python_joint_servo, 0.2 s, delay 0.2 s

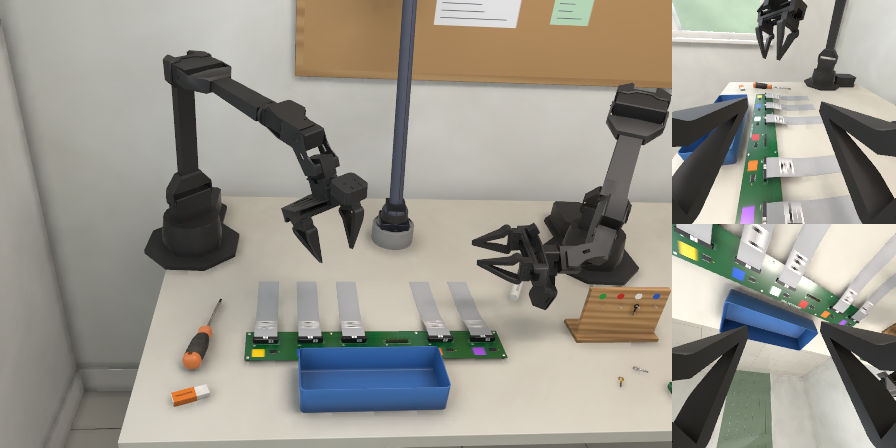R joints 46 1 96 1 62 11, 363 -155 202, 24 27 -93, -58 81 9, 66. L joints 28 11 120 101 69 47, 346 109 193, -8 -99 -10, -100 8 -2, 66. Camera 1265 -206 795, -86 5 -51, 2 100 6
right.servo_j([0.795, 0.018, 1.670, 0.025, 1.083, 0.185])
right.gripper.move(0.066)
left.servo_j([0.485, 0.192, 2.094, 1.763, 1.198, 0.818])
left.gripper.move(0.066)

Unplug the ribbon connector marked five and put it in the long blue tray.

right.servo_j([0.813, 0.246, 1.510, -0.011, 1.158, -0.354])
right.gripper.move(0.062)
